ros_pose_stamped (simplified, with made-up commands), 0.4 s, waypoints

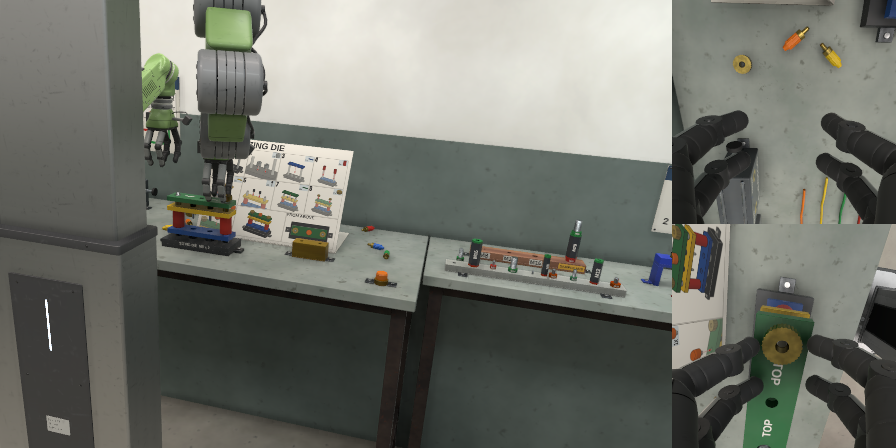R 376 -51 151, 0 0 -100, -98 -18 0, 36, tips 18 -26 146, 18 26 146, -18 26 146, -18 -26 146. L 546 202 186, 0 0 -100, -100 1 0, 56, tips 18 36 146, 18 -36 146, -18 -36 146, -18 35 146. Base. Camera -844 -605 499, 94 18 -30, 22 -97 7
right_pose: {position: {x: 0.3765, y: -0.0509, z: 0.1513}, orientation: {x: 0.767, y: -0.642, z: 0.001, w: 0.001}}
right_gripper: {position: 0.0360}
right_thumb: {thumb_x: 0.0181, thumb_y: -0.0260, thumb_z: 0.1462}
right_index: {index_x: 0.0184, index_y: 0.0260, index_z: 0.1463}
right_middle: {middle_x: -0.0184, middle_y: 0.0256, middle_z: 0.1464}
right_ring: {ring_x: -0.0184, ring_y: -0.0256, ring_z: 0.1462}
left_pose: {position: {x: 0.5458, y: 0.2016, z: 0.1859}, orientation: {x: 0.703, y: -0.711, z: 0.000, w: 0.000}}
left_gripper: {position: 0.0557}
left_thumb: {thumb_x: 0.0183, thumb_y: 0.0360, thumb_z: 0.1462}
left_index: {index_x: 0.0184, index_y: -0.0357, index_z: 0.1462}
left_middle: {middle_x: -0.0184, middle_y: -0.0357, middle_z: 0.1462}
left_ring: {ring_x: -0.0184, ring_y: 0.0355, ring_z: 0.1460}
base: {forward: 0.0000, left: 0.0000, turn_left: 0.000}

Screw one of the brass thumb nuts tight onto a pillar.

right_pose: {position: {x: 0.3636, y: -0.0609, z: 0.1514}, orientation: {x: 0.974, y: -0.226, z: 0.001, w: 0.000}}
right_gripper: {position: 0.0359}
right_thumb: {thumb_x: 0.0181, thumb_y: -0.0261, thumb_z: 0.1461}
right_middle: {middle_x: -0.0184, middle_y: 0.0256, middle_z: 0.1465}
right_ring: {ring_x: -0.0184, ring_y: -0.0257, ring_z: 0.1463}
left_pose: {position: {x: 0.5458, y: 0.2016, z: 0.1860}, orientation: {x: 0.703, y: -0.711, z: 0.000, w: 0.001}}
left_gripper: {position: 0.0563}
left_thumb: {thumb_x: 0.0183, thumb_y: 0.0355, thumb_z: 0.1463}
left_index: {index_x: 0.0184, index_y: -0.0360, index_z: 0.1462}
left_middle: {middle_x: -0.0184, middle_y: -0.0358, middle_z: 0.1463}
left_ring: {ring_x: -0.0184, ring_y: 0.0358, ring_z: 0.1460}
base: {forward: 0.0001, left: 0.0000, turn_left: 0.000}
